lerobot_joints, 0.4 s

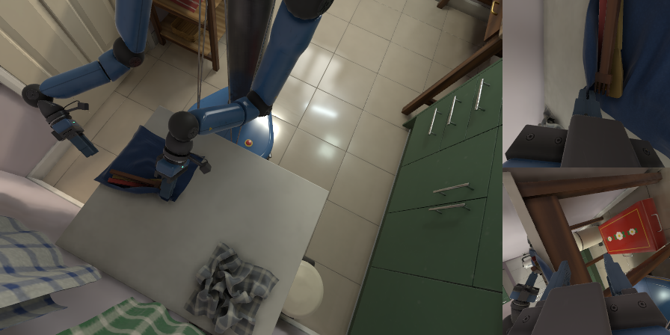R joints 30 20 72 59 -98 -1, 567 -279 714, 33 79 -51, -21 -47 -86, 59. L joints -23 8 118 -17 -83 -71, 576 70 824, 71 0 -71, -71 0 -71, 3. Torso joints 515. Base. Camera 606 305 1521, -30 -6 -95, -44 89 8
{"right_j1.pos": 30.2, "right_j2.pos": 20.2, "right_j3.pos": 72.4, "right_j4.pos": 59.2, "right_j5.pos": -98.0, "right_j6.pos": -0.6, "right_grip.pos": 63, "left_j1.pos": -23.5, "left_j2.pos": 8.3, "left_j3.pos": 117.5, "left_j4.pos": -16.7, "left_j5.pos": -83.5, "left_j6.pos": -71.1, "left_grip.pos": 3, "t1.pos": 515.0, "forward.pos": 0.0, "left.pos": 0.0, "turn_left.pos": 0.0}

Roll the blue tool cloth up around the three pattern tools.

{"right_j1.pos": 29.8, "right_j2.pos": 21.8, "right_j3.pos": 69.0, "right_j4.pos": 61.0, "right_j5.pos": -99.2, "right_j6.pos": 5.3, "right_grip.pos": 63, "left_j1.pos": -23.5, "left_j2.pos": 8.3, "left_j3.pos": 117.5, "left_j4.pos": -16.7, "left_j5.pos": -83.4, "left_j6.pos": -71.1, "left_grip.pos": 0, "t1.pos": 515.0, "forward.pos": 0.0, "left.pos": -0.2, "turn_left.pos": 0.0}
